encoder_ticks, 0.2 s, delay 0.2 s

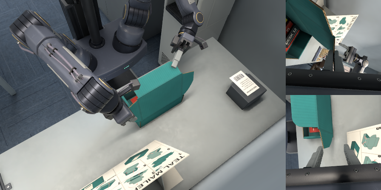R joints -12 30 -3 62 4 89 -81, 532 -133 1003, -1 38 -93, 100 1 0, 51. L joints -29 8 -45 121 82 61 -24, 454 124 986, 52 -83 -19, 35 0 94, 2. Torso joints 361. Base. Camera 814 -271 1689, -40 28 -88, 56 83 1
1910,2388,2015,2748,2089,3056,1126,51,1716,2140,1537,3429,2986,2745,1780,2,361,0,0,2048

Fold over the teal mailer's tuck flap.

1910,2388,2015,2747,2089,3056,1127,51,1850,2335,1562,3493,3219,3063,1199,0,361,0,0,2048
